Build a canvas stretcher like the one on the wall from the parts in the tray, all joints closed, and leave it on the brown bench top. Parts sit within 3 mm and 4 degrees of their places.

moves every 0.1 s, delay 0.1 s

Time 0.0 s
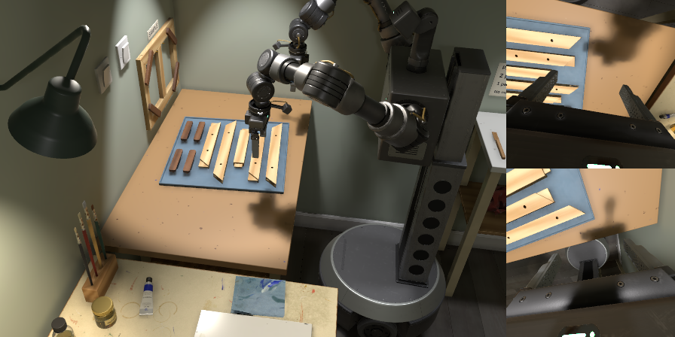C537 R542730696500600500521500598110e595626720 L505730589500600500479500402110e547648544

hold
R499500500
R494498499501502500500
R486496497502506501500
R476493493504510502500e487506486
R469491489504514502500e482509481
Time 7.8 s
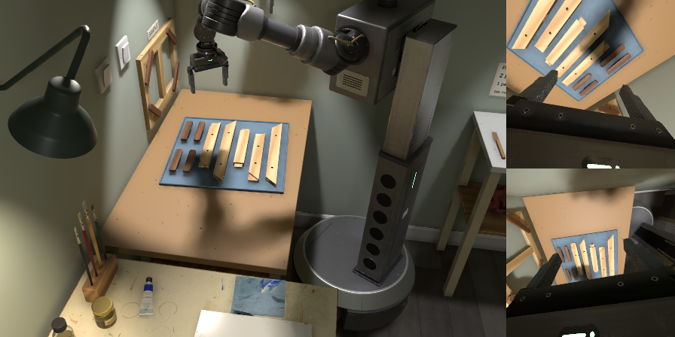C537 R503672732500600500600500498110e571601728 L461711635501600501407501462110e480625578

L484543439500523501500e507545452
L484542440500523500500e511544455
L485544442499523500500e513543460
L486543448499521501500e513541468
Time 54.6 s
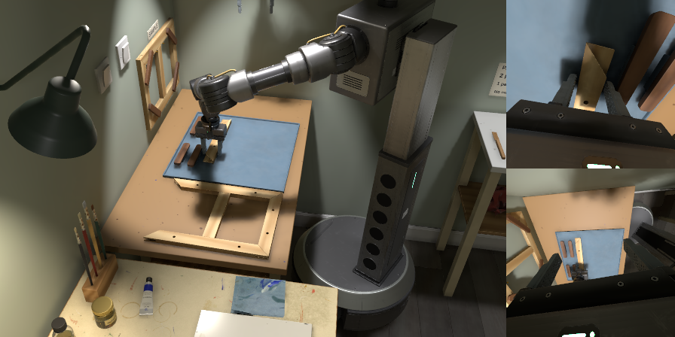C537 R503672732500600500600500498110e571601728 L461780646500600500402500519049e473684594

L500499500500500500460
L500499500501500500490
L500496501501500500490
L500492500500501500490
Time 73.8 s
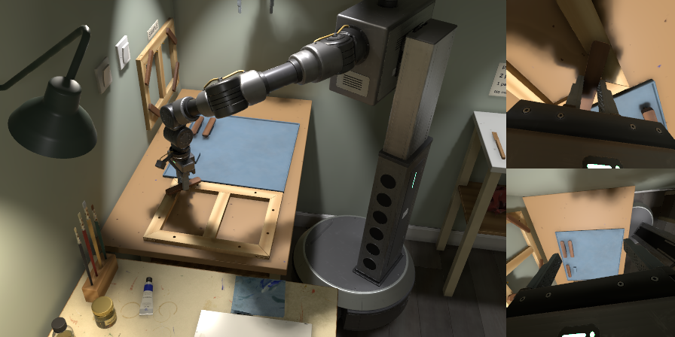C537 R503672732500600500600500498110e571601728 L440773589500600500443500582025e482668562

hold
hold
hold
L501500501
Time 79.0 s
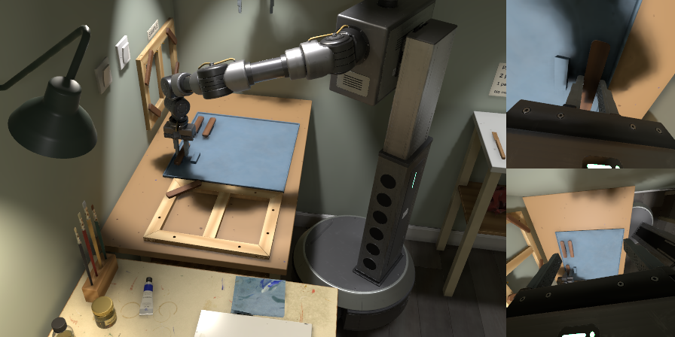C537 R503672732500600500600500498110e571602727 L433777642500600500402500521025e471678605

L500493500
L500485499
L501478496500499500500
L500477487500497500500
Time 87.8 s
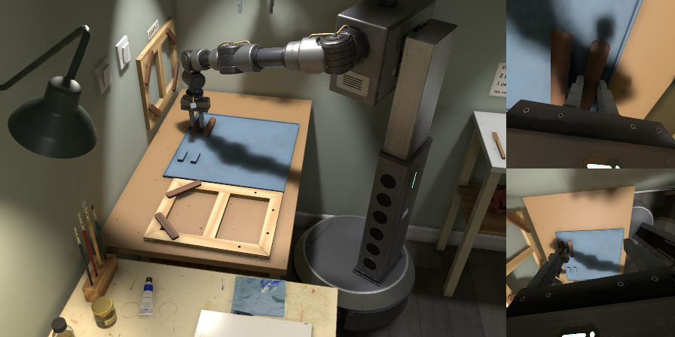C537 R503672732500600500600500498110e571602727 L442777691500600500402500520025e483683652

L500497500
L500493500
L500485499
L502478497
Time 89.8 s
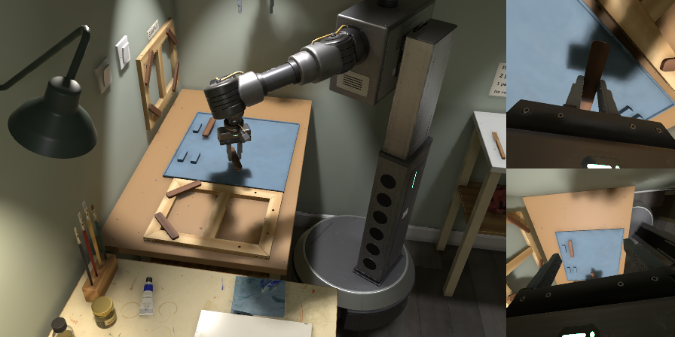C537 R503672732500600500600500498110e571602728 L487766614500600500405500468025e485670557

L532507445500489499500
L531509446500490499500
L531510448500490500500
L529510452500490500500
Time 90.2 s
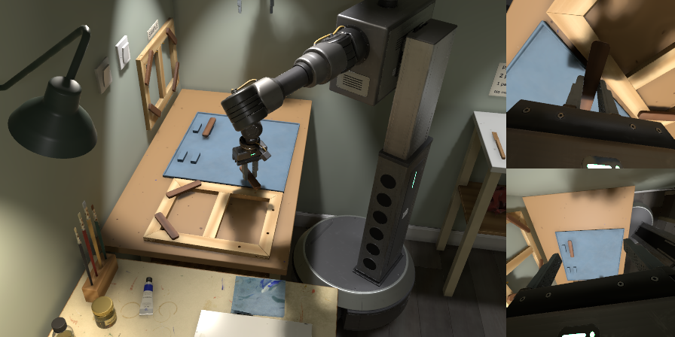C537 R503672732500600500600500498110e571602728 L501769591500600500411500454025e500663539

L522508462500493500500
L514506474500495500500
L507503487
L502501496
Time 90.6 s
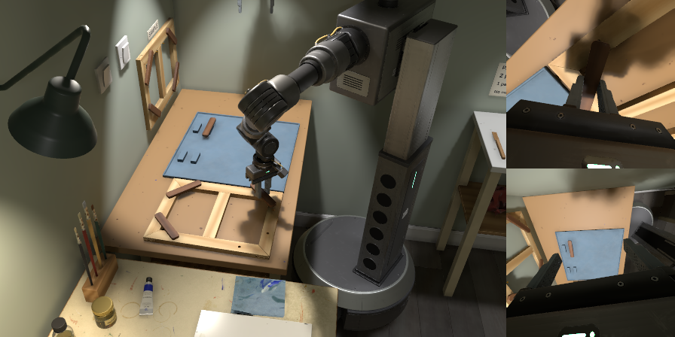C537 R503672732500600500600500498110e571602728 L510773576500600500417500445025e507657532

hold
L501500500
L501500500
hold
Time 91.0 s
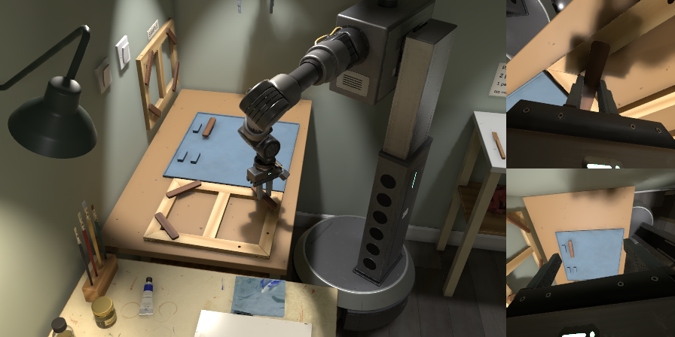C537 R503672732500600500600500498110e571602728 L510773576500600500417500445025e507657532

hold
hold
L500500501
L501500501
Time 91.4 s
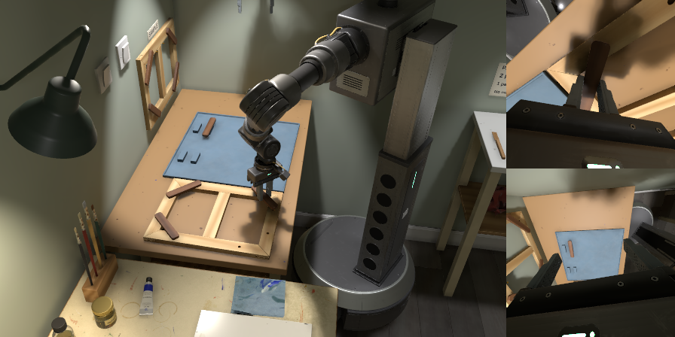C537 R503672732500600500600500498110e571602727 L510773576500600500417500445025e507657532

L501502501
L501504501
L500507500
L500508500
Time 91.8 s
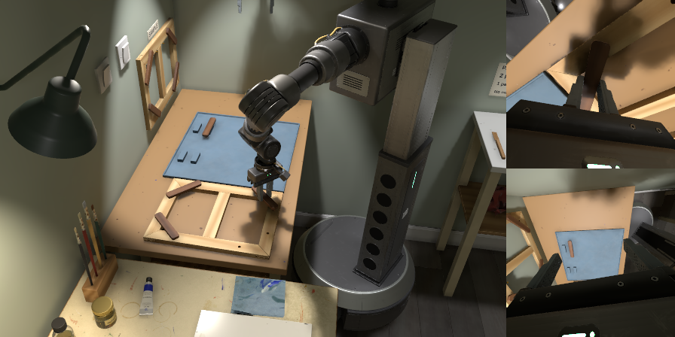C537 R503672732500600500600500498110e571602727 L510774576500600500417500445025e506658533

L500508500
L500505501
L501502500
L501501500
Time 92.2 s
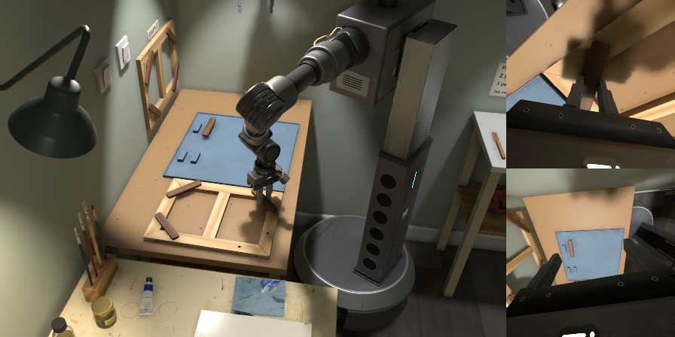C537 R503672732500600500600500498110e571602727 L510777576500600500417500445025e505660534

hold
hold
L500501500500500500511
hold
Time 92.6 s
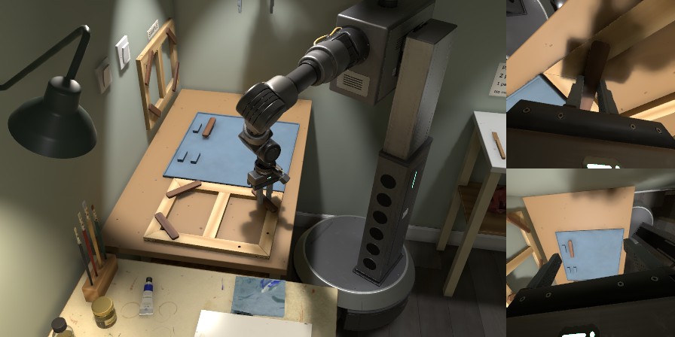C537 R503672732500600500600500498110e571602728 L510777576500600500417500445025e505660534

hold
hold
hold
L501496501
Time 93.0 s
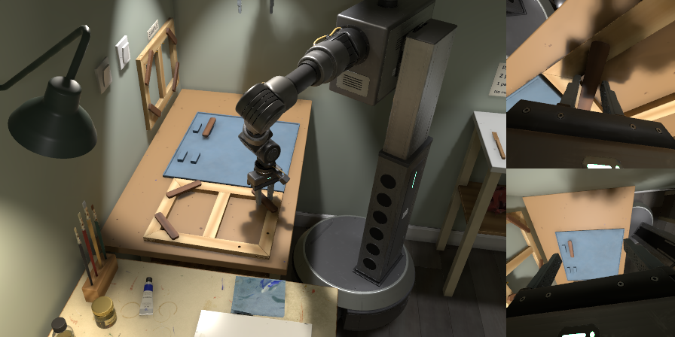C537 R503672732500600500600500498110e571602727 L510777576500600500417500445036e505660534

L500492501
L498483505500501500500
L494474512500502500500
L488474526500505500500
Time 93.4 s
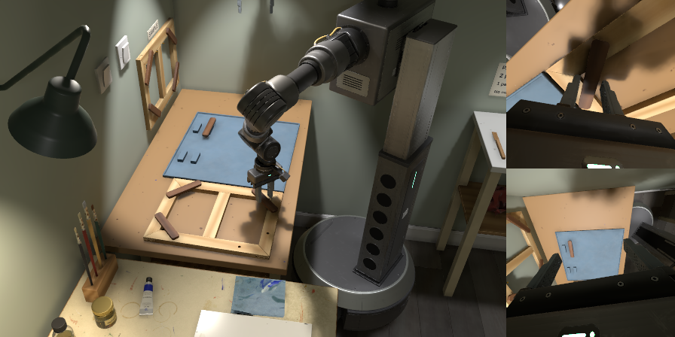C537 R503672732500600500600500498110e571602727 L509772577500600500416500446036e506657533

L481479539500508500500
L476488549500510500500
L473496555499511500500
L472499557499511500500e458526550
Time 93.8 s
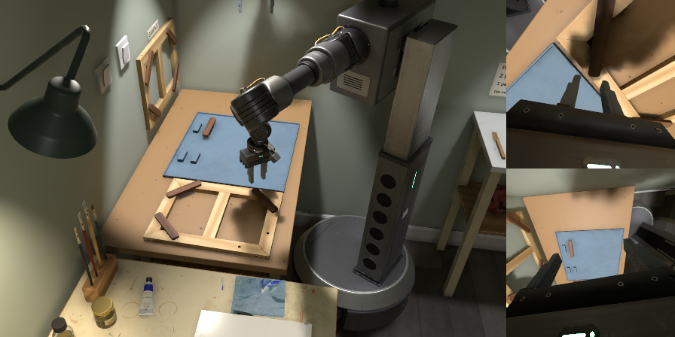C537 R503672732500600500600500498110e571602727 L501765595500600501410500456036e494666544

L472500558500511500500
L473499557500511500500
L474500558500512500500
L474500557500512500500e474503556
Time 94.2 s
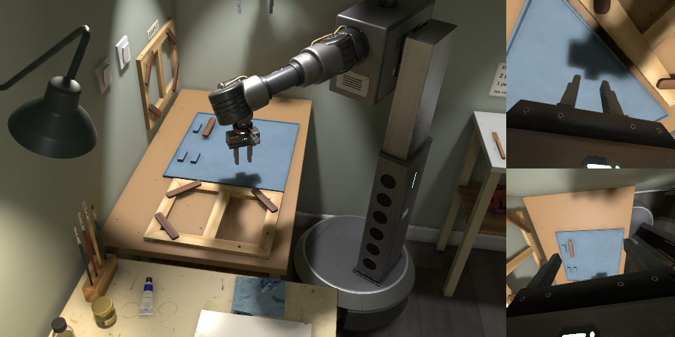C537 R503672732500600500600500498110e571602727 L489764620501600500404501472036e480674567

L473500557500511500500e476493559
L472499558500511501500e480491560
L473500557500512501500
L473501556500512500500
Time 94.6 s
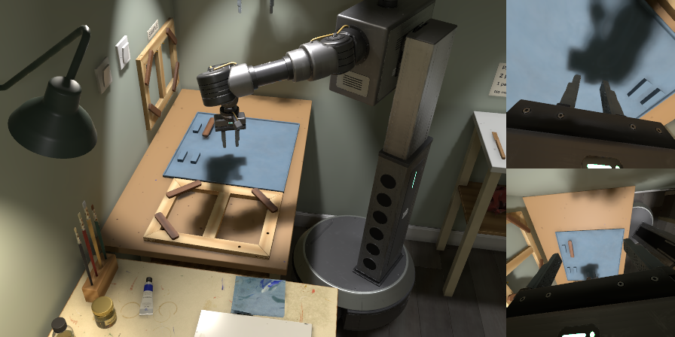C537 R503672732500600500600500498110e571602727 L476765645500600500401500490036e471672593

L473503556500511500500
L473505556500511501500
L474507555501511501500
L475507552501511501500e506501557
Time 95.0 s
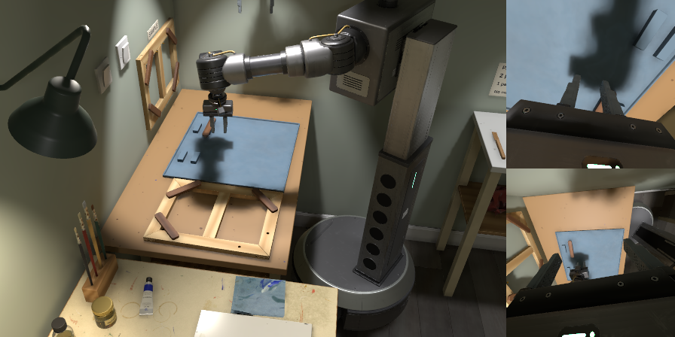C537 R503672732500600500600500498110e571602727 L464766669501600500400501507036e470673618

L478507546500509501500
L484505533500506501500
L491503520501504500500
L495502508
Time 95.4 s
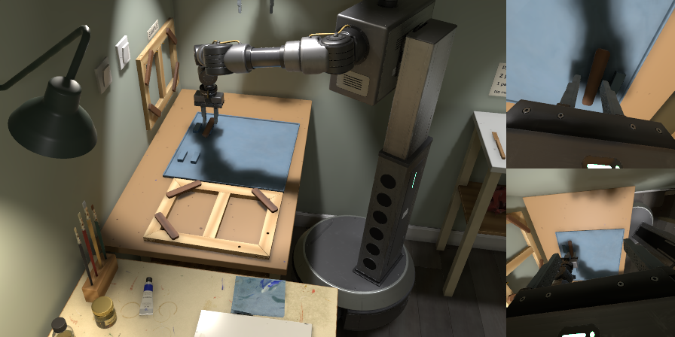C537 R503672733500600500600500498110e571602727 L456769687500600500402501519036e474674636

hold
L499501498500500501500
L500500499
hold
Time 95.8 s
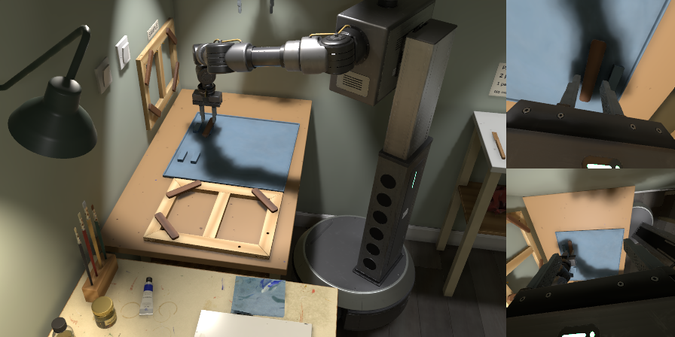C537 R503672732500600500600500498110e571602727 L455769688500600500402500520036e474674636

hold
L500501500
L500503500
L501508500
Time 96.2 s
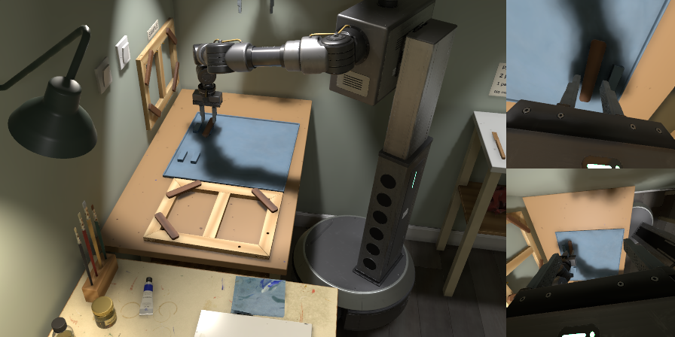C537 R503672732500600500600500498110e571602727 L455769688500600500402500520036e474674637

L501513500
L501515500
L500514501
L500510501
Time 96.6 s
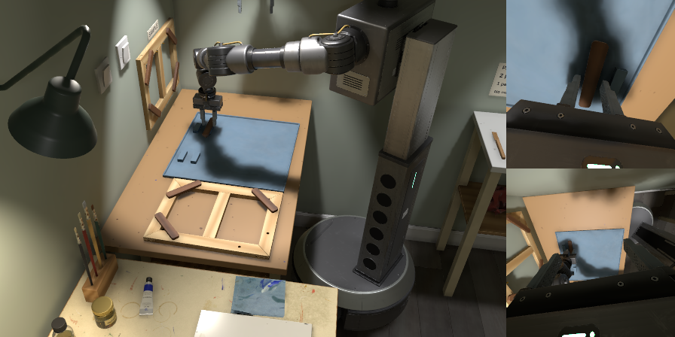C537 R503672732500600500600500498110e571602727 L455775688500600500402500520036e475678638

L500505500499500500464
L500501500
L501500500500500500500
hold
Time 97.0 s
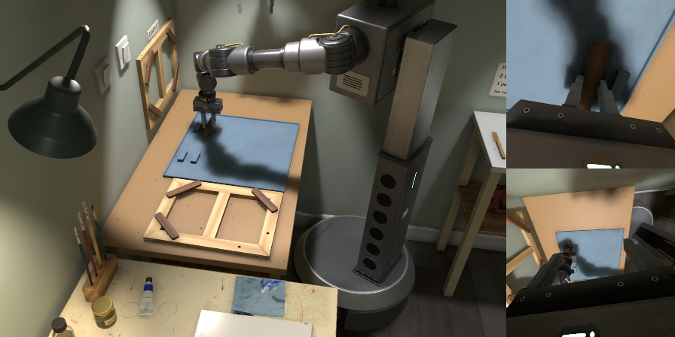C537 R503672732500600500600500498110e571602727 L455777688500600499402500520025e476679639

L500499500
L500497500
L500493500
L500485499
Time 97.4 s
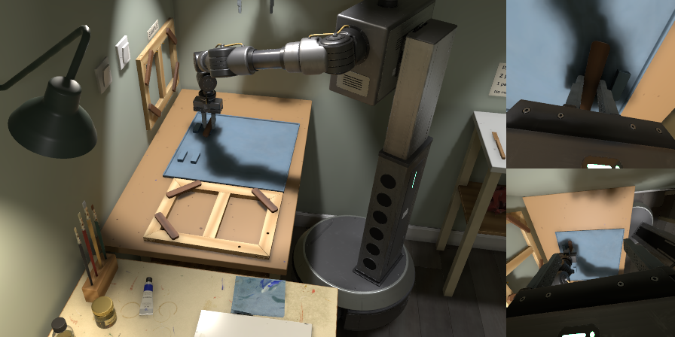C537 R503672732500600500600500498110e571602727 L455776688500600500402500520025e476678638

L501478497500501500500
L504477488500502500500
L507482476500503500500
L510489461500505500500e489490455
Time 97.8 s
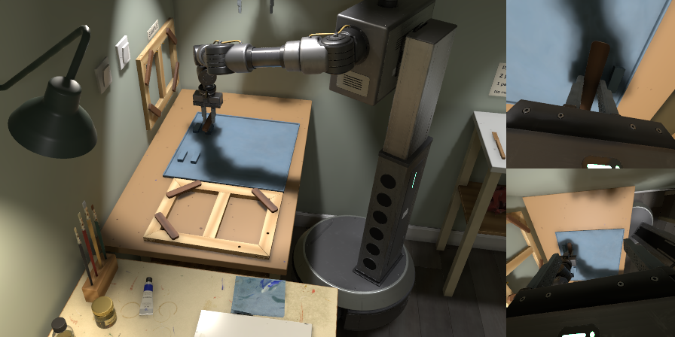C537 R503672733500600500600500498110e571602728 L456768684500600500402500522025e472673630

L514496449500507499500e490491447
L517500442500509499500
L518500439500509499500
L518499439500509500500
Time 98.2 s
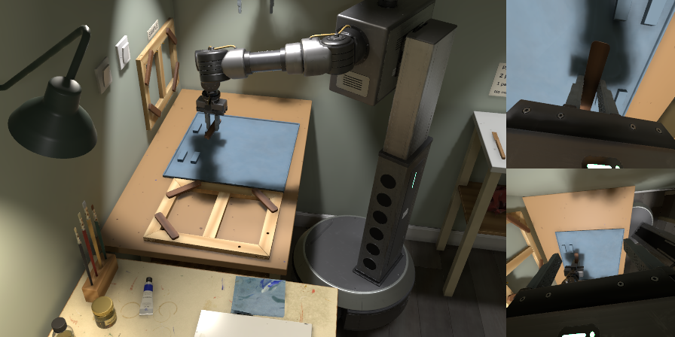C537 R503672732500600500600500498110e571602727 L463766662500600500405500533025e469670605

L518500439499509500500
L518500440499509499500
L517500439500509499500
L517500440500508500500e518492443
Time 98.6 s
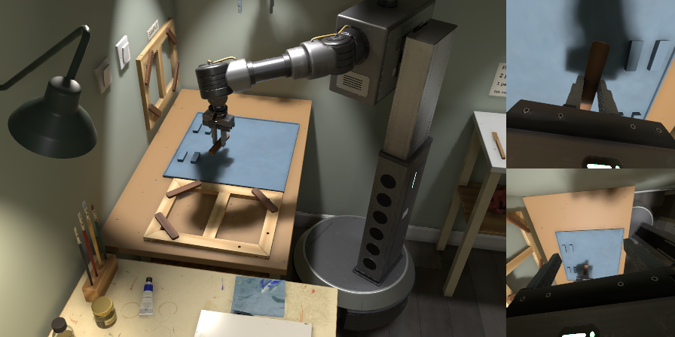C537 R503672732500600500600500498110e571602727 L470766636500600500411500545025e474669579

L518500439500508500500
L517500440500509500500
L517500439500509500500
L518500439499509499500
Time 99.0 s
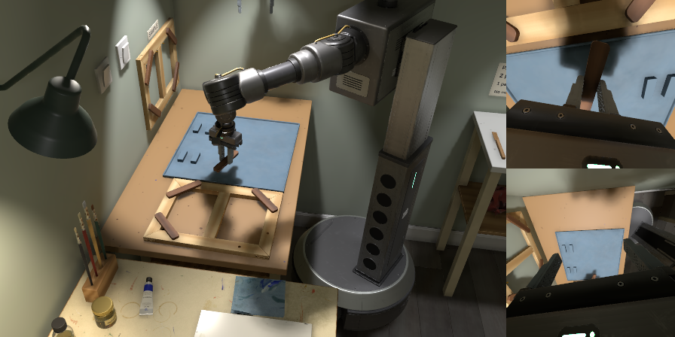C537 R503672732500600500600500498110e571602727 L478766610500600500417500556025e486665555

L518499439499508499500
L517500439500508500500
L517500439500509500500
L518501439500509500500
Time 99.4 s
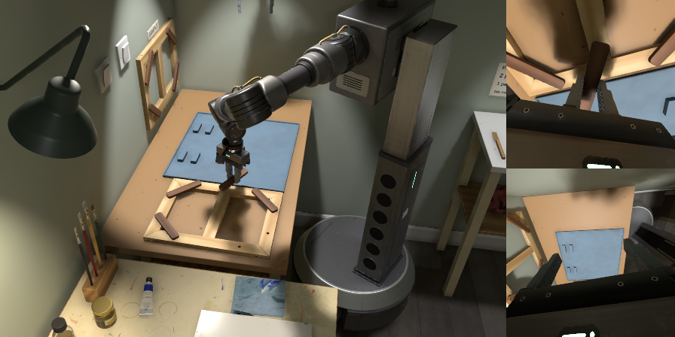C537 R503672732500600500600500498110e571602727 L486766583500600500425500566025e505660534

L518502439500509500500e548485467
L518505439500509500500e546488472
L518508440500509500500e540490479
L517510441500509501500
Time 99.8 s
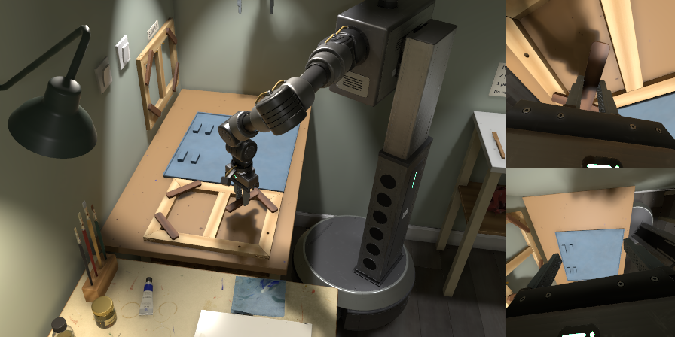C537 R503672732500600500600500498110e571601728 L494768557501600500435500576025e524654523

L516511443500508500500
L513509453499507500500
L510507464499505500500
L506504480500503500500
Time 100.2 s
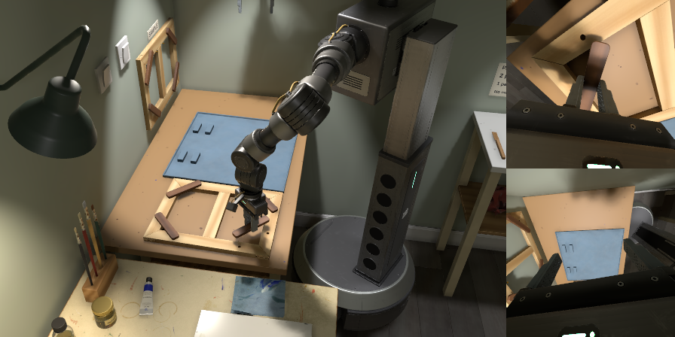C537 R503672732500600500600500498110e571601728 L500772534500600500444500583025e532651519

L503502492
Le503502499
hold
hold
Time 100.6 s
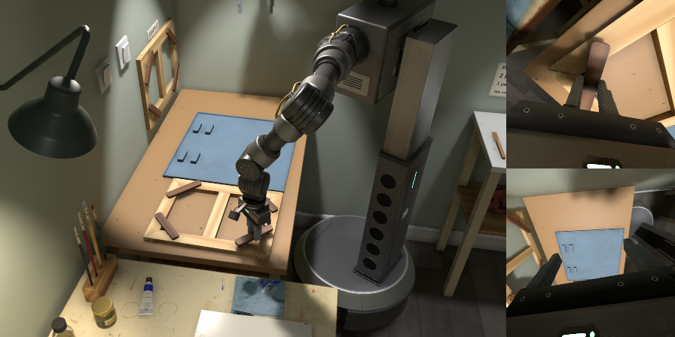C537 R503672732500600500600500498110e571602728 L501773531500600500445500584025e533651519

hold
L500500500
L500502500500501500500
L500504500
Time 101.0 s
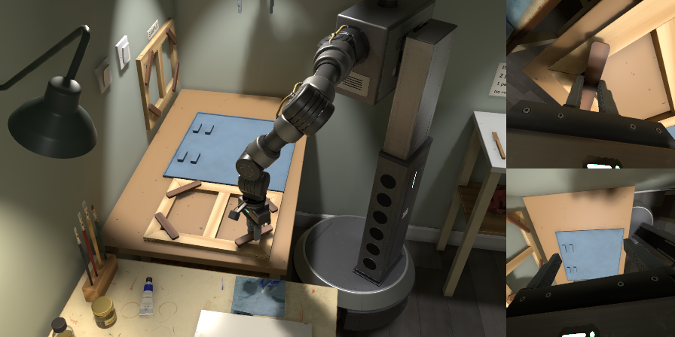C537 R503672732500600500600500498110e571602727 L501773530500600500445500584025e533652519

L500507500
L500508500
L500507500
L500505500
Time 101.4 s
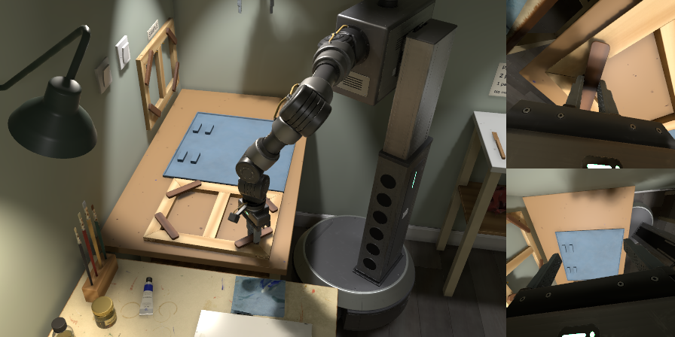C537 R503672732500600500600500498110e571602727 L501776530500600500446500584025e531653520

L500503500
hold
L501501500500500500500
hold
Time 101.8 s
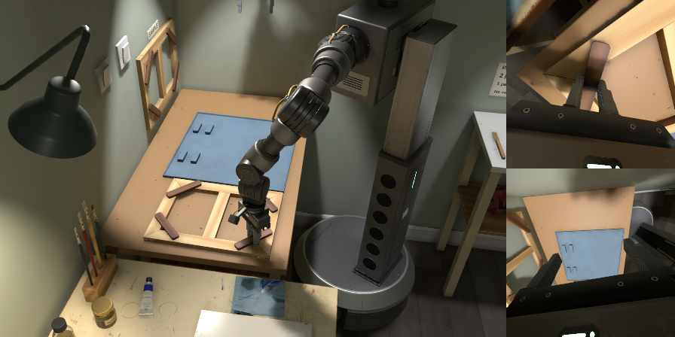C537 R503672732500600500600500498110e571602728 L501777530500600500446500584025e530654520

hold
L500501500500500500511
hold
hold
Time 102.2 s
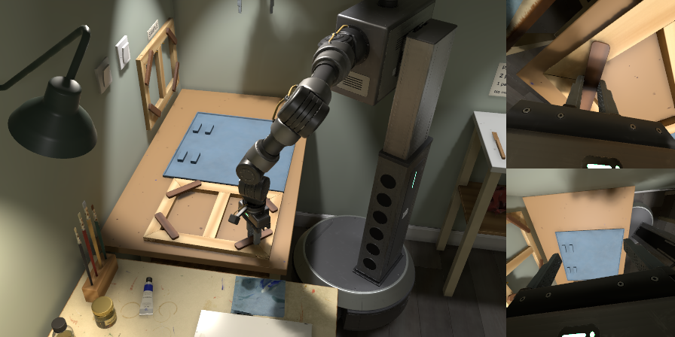C537 R503672732500600500600500498110e571602728 L501777530500600500446500584026e530654520

hold
L500499500
L500496500
L500492501500500500534
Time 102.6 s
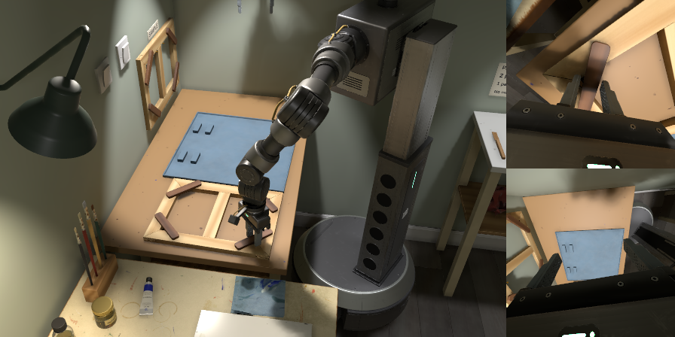C537 R503672732500600500600500498110e571602727 L501777530500600500446500584036e531653520

L499483504
L497472510
L493463523e510486498
L488459537e503488500
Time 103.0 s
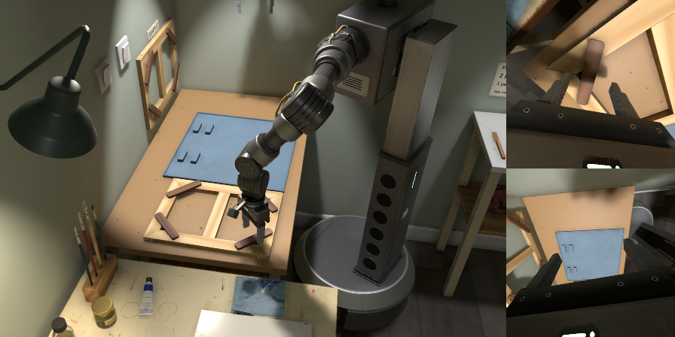C537 R503672732500600500600500498110e571602727 L500768533500600500446500584070e535648519

L483460550e490494504
L480465557e477499508
L479476560e464508514
L478486562e456515518
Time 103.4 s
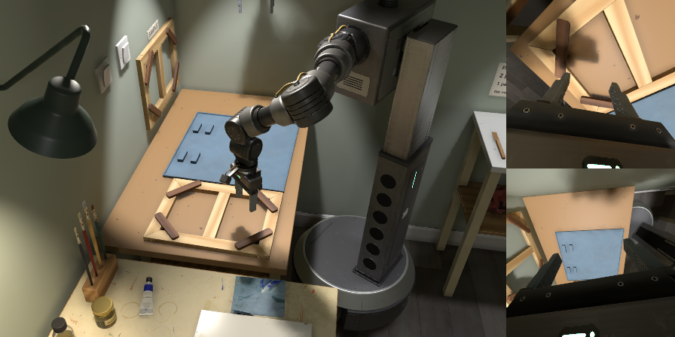C537 R503672732500600500600500498110e571602728 L492752555499600500446500584070e526648522

L479494561
L479498561
L481500558
L483500553
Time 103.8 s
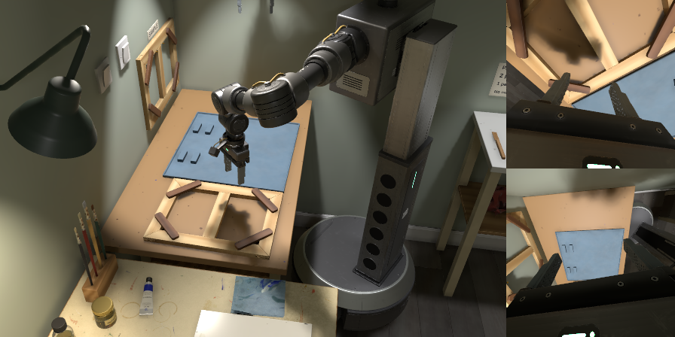C537 R503672732500600500600500498110e571602727 L483750581500600500446500584070e505656534

L487500540
L491500526
L496500513
L499499504
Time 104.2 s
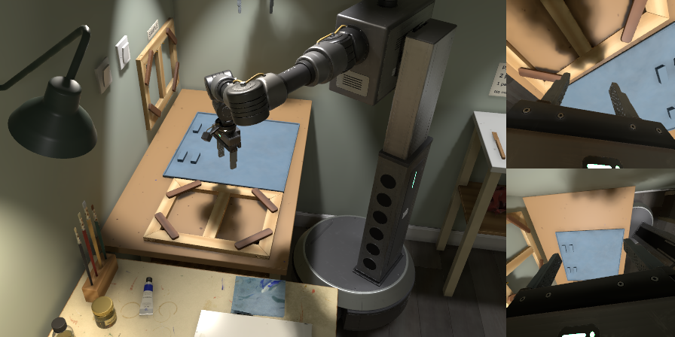C537 R503672733500600500600500498110e571602727 L478750596500600500446501584070e495661543

hold
hold
hold
hold
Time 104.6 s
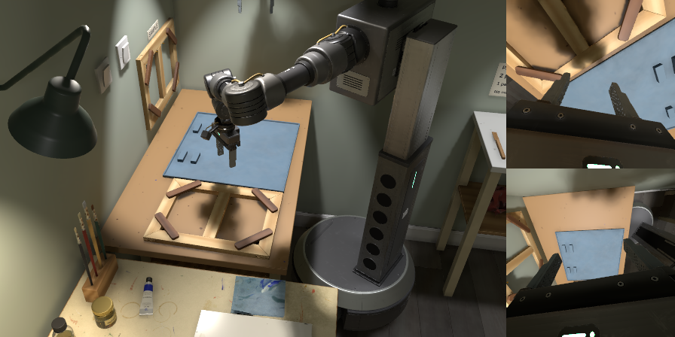C537 R503672732500600500600500498110e571602727 L478750596500600500446500584070e495661543

hold
hold
hold
hold
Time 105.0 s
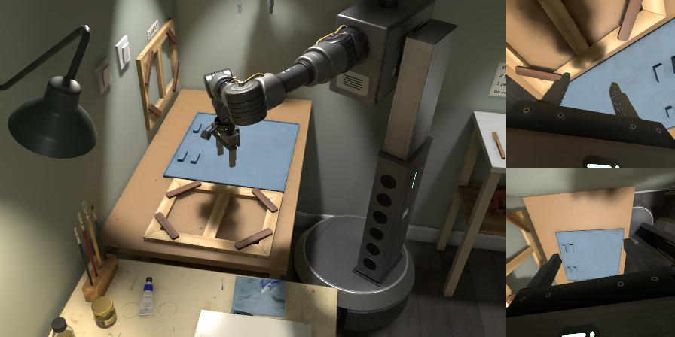C537 R503672732500600500600500498110e571602728 L478750596500600500446500584070e495661543

hold
hold
hold
hold
